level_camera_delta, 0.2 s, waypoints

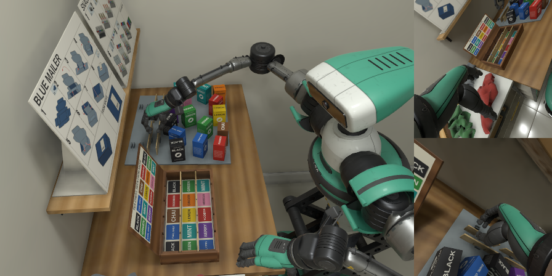R -209 894 1022, -14 99 -1, -99 -14 -2, 15, tips 15 32 124, 24 62 125, 6 62 125, -10 40 66, -22 39 59. L 138 778 408, 0 100 1, 85 1 -53, 96, tips 15 12 123, 21 -106 124, 4 -106 125, -13 -107 122, -28 -104 102. Base. Camera 1026, -1 68 74, 100 1 0

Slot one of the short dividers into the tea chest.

R475507544500501499499t500500499i499500500m500500500r500500500l500500500 L500501500500500500500 B500500500
